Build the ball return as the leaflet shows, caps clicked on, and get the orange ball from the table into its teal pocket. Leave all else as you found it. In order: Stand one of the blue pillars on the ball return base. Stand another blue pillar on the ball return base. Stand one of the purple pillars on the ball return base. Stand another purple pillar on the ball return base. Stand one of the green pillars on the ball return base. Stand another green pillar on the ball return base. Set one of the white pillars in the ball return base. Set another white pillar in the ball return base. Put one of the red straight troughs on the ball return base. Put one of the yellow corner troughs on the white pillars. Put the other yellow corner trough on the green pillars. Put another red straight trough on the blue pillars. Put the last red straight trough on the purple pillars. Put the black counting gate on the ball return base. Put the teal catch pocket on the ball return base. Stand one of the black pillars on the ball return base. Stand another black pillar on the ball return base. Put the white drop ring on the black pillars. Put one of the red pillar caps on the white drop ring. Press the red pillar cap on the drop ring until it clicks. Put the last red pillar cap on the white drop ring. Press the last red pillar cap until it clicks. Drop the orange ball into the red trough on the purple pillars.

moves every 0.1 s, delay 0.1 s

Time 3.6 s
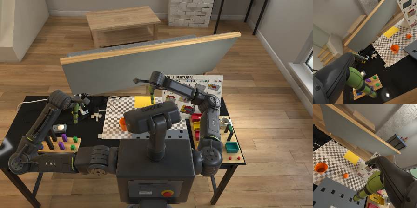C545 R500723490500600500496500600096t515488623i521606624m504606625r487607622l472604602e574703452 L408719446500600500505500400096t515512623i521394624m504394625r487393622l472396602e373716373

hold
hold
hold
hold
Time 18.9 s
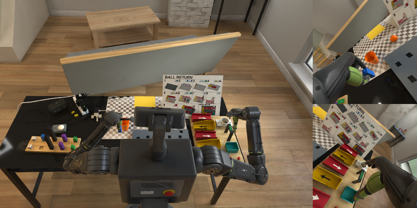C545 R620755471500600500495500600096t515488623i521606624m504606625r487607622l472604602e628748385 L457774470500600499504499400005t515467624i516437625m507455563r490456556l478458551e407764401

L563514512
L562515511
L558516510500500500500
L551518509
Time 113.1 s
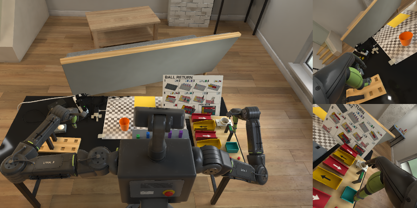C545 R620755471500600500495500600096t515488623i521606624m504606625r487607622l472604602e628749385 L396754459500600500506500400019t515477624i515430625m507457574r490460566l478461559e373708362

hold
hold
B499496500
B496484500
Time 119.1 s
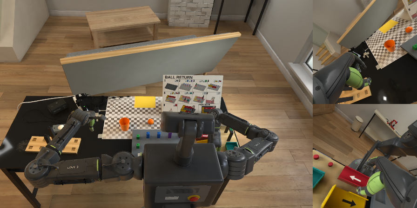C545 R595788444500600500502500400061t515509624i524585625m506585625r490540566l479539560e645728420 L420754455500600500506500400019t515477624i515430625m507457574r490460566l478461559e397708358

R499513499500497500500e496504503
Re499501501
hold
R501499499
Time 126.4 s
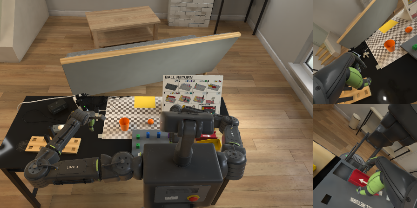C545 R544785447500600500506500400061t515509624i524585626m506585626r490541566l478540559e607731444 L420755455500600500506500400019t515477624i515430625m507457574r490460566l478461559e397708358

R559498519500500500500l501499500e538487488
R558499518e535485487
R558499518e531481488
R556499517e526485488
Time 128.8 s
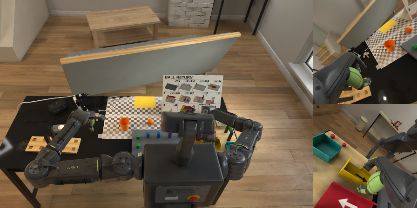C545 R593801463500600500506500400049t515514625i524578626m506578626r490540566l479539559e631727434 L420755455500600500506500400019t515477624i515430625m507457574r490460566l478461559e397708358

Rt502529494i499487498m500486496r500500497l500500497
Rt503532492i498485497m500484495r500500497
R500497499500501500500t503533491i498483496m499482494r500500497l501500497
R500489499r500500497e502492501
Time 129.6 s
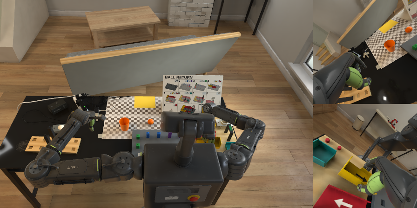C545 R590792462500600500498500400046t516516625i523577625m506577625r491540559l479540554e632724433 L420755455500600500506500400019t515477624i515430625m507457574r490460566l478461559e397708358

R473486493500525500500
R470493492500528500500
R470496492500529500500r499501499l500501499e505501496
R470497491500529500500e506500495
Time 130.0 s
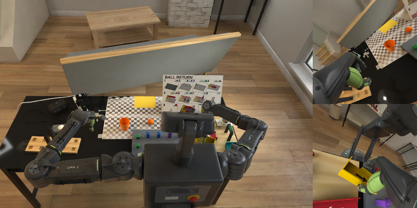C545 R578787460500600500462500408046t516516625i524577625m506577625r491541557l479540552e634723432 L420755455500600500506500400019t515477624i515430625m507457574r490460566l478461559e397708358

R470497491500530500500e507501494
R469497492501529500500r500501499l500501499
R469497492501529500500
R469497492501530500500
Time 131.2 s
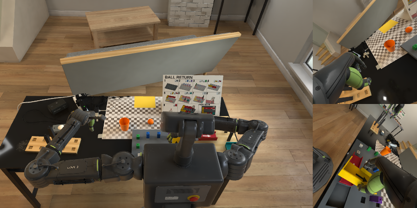C545 R538783450501600499401501513046t516516625i524577625m506577625r490542556l478541551e635723431 L420755455500600500506500400019t515477624i515430625m507457574r490460566l478461559e397708358

R469496492501530500500
R469496492501530500500
R469496492501530501500
R469496492502530501500
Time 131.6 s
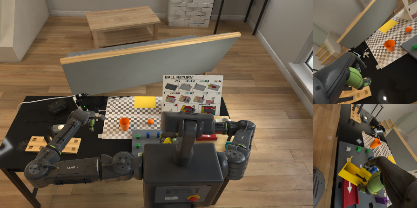C545 R524782447500600499415501553046t516516625i524577625m506577625r490542556l478541551e624731437 L420755455500600500506500400019t515477624i515430625m507457574r490460566l478461559e397708358

R469496491501530500500
R469496491501530500500
R470497491501529499500
R470497491501529499500
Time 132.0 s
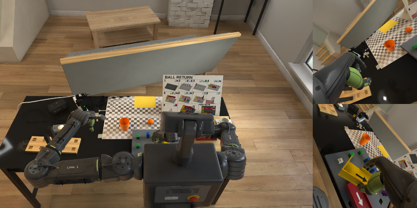C545 R510781444499600499446500584046t516516625i524577625m506577625r490542556l478541551e602741441 L420755455500600500506500400019t515477624i515430625m507457574r490460566l478461559e397708358

R470497491501528499500
R474500492501525500500e446506493
R478504493501522500500e456498495
R486510495501515500500e471498495
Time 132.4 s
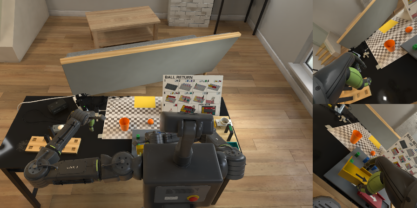C545 R498781441499600500483500599046t516516625i524577625m506577625r490542556l478541551e578746440 L420755455500600500506500400019t515477624i515430625m507457574r490460566l478461559e397708358

R493515497500508500500e485504494
R498514499
R500508499500501500500
R501503499
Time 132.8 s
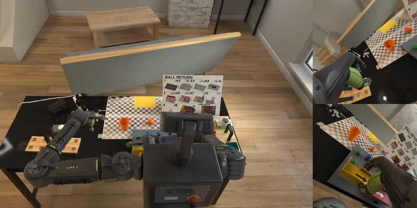C545 R494786441499600500494500600046t516516625i524577625m506577625r490542556l478541551e570747438 L420755455500600500506500400019t515477624i515430625m507457574r490460566l478461559e397708358

hold
hold
hold
R501503499500499502500
R501508499500498503500
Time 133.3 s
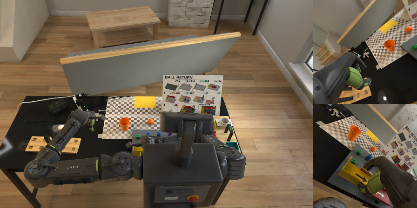C545 R494787441499600500495500600046t516516625i524577625m506577625r490542556l478541551e570748438 L420755455500600500506500400019t515477624i515430625m507457574r490460566l478461559e397708358

R501508499
R502505499501499502500t501533491m499484496r500501500
R501503499
R501502499
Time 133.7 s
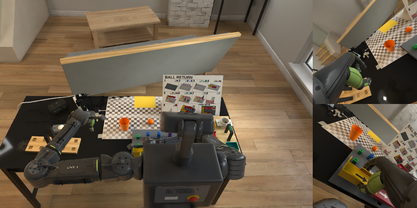C545 R494790440496600500493499600046t515516625i524577625m506577625r490542556l478541551e572749437 L420755455500600500506500400019t515477624i515430625m507457574r490460566l478461559e397708358

R500502499
R501502499
R501502499
R501502500
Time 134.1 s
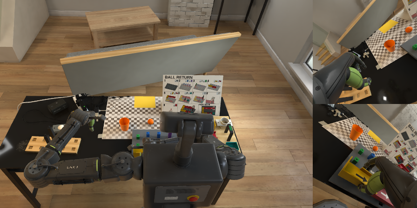C545 R494792440496600501492499600046t514516625i523577625m506577625r490543556l478541551e572750437 L420755455500600500506500400019t515477624i515430625m507457574r490460566l478461559e397708358

R501502500
R501502499
R501501499
hold
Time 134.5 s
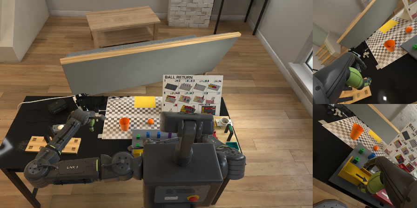C545 R494793440496600501492499600046t514516625i523577625m506577625r490543556l478541551e573751436 L420755455500600500506500400019t515477624i515430625m507457574r490460566l478461559e397708358

hold
R501500500t501517497i500491499m500491498
Rt499500500i500499500m500499500
Rt500498500i500502500m500502500
Rt500497500i500504500m500504500
Rt501492500i500509500m500509500r500499502l500499501
Ri500508500r500500504l500498505
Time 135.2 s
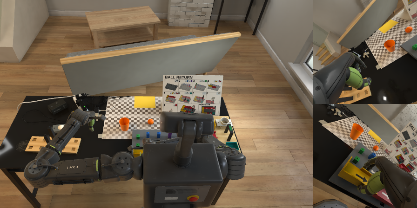C545 R494793440495600501492499600051t514513625i524579626m506579626r490543556l478541551e573751436 L420755455500600500506500400019t515477624i515430625m507457574r490460566l478461559e397708358

Rt501496500i500503500m500504500r500499503l500499504
Rt500501500r500498506
R501492499m500499500r500498505l501499504
R500480499l501499504
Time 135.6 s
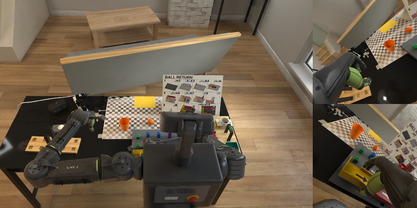C545 R494794440495600501492499600063t515507625i524585626m506586626r490541560l478540555e573751436 L420755455500600500506500400019t515477624i515430625m507457574r490460566l478461559e397708358

R501471500r500500502l501499504e494487507
R503467501r500500502e495484509
R513470508e507479513
R529479519e527477517
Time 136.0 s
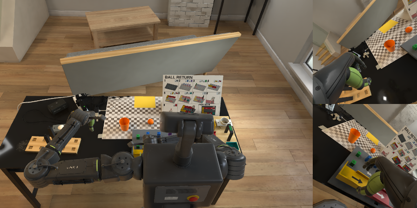C545 R494783441495600501492499600061t515509625i524585626m506585626r490540565l479539559e572746439 L420755455500600500506500400019t515477624i515430625m507457574r490460566l478461559e397708358

R544490528499501499500e545482515
R551499532e555489508
R553502533e558491501
R553503533e558492495
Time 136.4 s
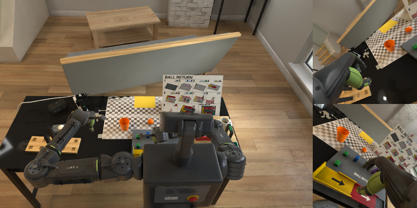C545 R511778451496600500493500600061t515509625i524585626m506585626r490540566l479539560e589739444 L420755455500600500506500400019t515477624i515430625m507457574r490460566l478461559e397708358

R552503533500500499500e556490492
R552503533e553492487
R552503533e550494482
R553504533e546491480
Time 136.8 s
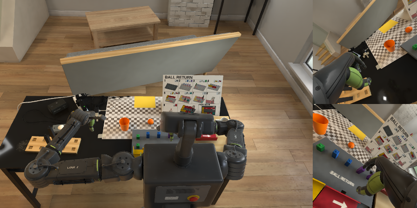C545 R533780466497600500493500600061t515509625i524585626m506585626r490540566l479539560e614735440 L420755455500600500506500400019t515477624i515430625m507457574r490460566l478461559e397708358

R553503533500501499500
R553503533
R553502533
R553503533
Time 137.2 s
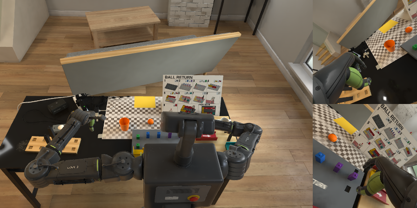C545 R556782480499600500494500600061t515509625i524585626m506585626r490540566l479539560e632731431 L420755455500600500506500400019t515477624i515430625m507457574r490460566l478461559e397708358

R553503533500500500500e522488484
R551503532e517487488
R546504529500501499500
R537508522
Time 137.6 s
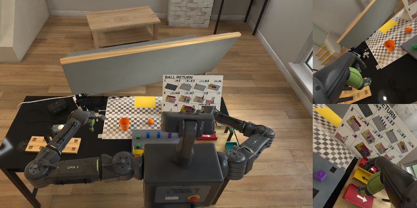C545 R578783494499600500493500600061t515509625i524585626m506585626r490540566l479539560e642726424 L420755455500600500506500400019t515477624i515430625m507457574r490460566l478461559e397708358

R526512515
R514517507
R506515502
R501507500
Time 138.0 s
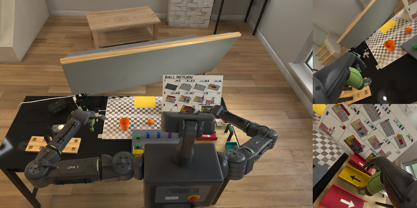C545 R590789501500600499494501600061t515509625i524585626m506585626r490540566l479539560e644726422 L420755455500600500506500400019t515477624i515430625m507457574r490460566l478461559e397708358

hold
hold
hold
hold
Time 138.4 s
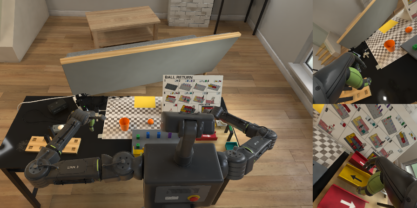C545 R590791502500600500494500600061t515509625i524585626m506585626r490540566l479539560e644727422 L420755455500600500506500400019t515477624i515430625m507457574r490460566l478461559e397708358

R499508500
R497517500
R497520499500499500500
R499517499t500504500i500496500m501495500
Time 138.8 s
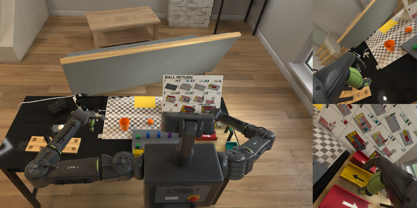C545 R589796502500600499494501600061t515509625i524585626m506585626r490540566l479539560e643729422 L420755455500600500506500400019t515477624i515430625m507457574r490460566l478461559e397708358

R501510499
R501504499t500504500i500496500m500495500
Rt500504500i500495500m500495500
Ri500495500m500495500
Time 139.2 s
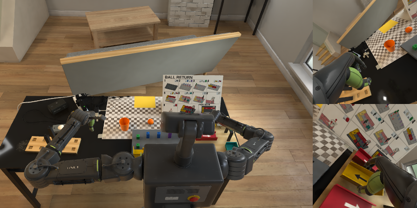C545 R589799502500600500493500600053t515512625i524581626m506580625r490540566l479539560e642731422 L420754454500600500506500400019t515477624i515430625m507457574r490460566l478461559e397708358

Rt500504500i500495500m500495500
Rt500501500i500499500m500499500
Rt501513498i499495499m500495498r500500499l500501499
Rt502525495i499489498m500490497r500500497l500500497
Rt503533492i499484497m500485496l501500497
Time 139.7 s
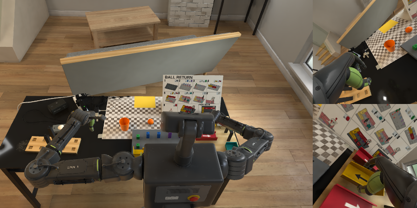C545 R589800502500600500493500600049t515514625i524577626m506577625r490540566l479539559e641731422 L420755455500600500506500400019t515477624i515430625m507457574r490460566l478461559e397708358

R500497499t502531493r500500497l501500497
R500489499t502532491i498482496m499483495r500500497l501501497
R499477499
R492464496500496500500r500500497l500500498e505483502
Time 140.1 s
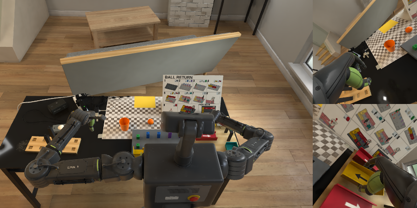C545 R589798502500600499493501600046t515516624i524577625m507577625r490540562l479539556e642731422 L420755455500600500506500400019t515477624i515430625m507457574r490460566l478461559e397708358

R481456493500492500500t502532492r500500497l500500498
R464461487500485500500
R450472481500479500500
R442483478500476501500i499483497r499501498l500501499
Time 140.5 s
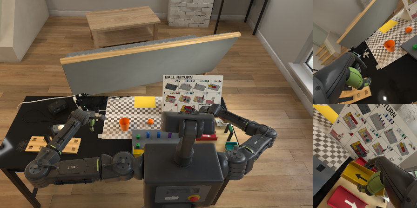C545 R581783499501600500482500598046t515515624i523576625m506576625r491540558l479540553e643724424 L420754455500600500506500400019t515477624i515430625m507457574r490460566l478461559e397708357

R440489477500475501500e481498518
R439492477500474501500e477498520
R438493477500474501500r500501499l500501499e473500521
R439494476500474501500e470501521
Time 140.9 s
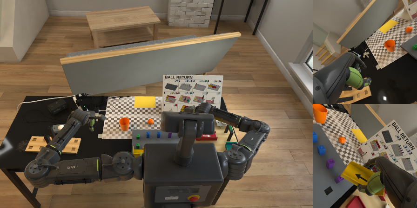C545 R555777490500600501447500585046t515515624i523576625m506576625r490541557l479541552e635724431 L420755455500600500506500400019t515477624i515430625m507457574r490460566l478461559e397708358

R439493476500474501500e466501521
R439492477500474501500r500502499e462500521
R439493477500474501500e458499520
R439493476500474501500e454499518
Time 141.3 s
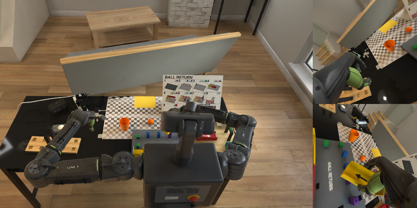C545 R528775480500600501419499558046t515515624i524576625m506576625r490542556l478542551e621724441 L420755455500600500506500400019t515477624i515430625m507457574r490460566l478461559e397708358

R440492477500475501500e451499515
R440493476500474501500e447500512
R441495476500474501500e444501508
R446503479500477501500e446507502
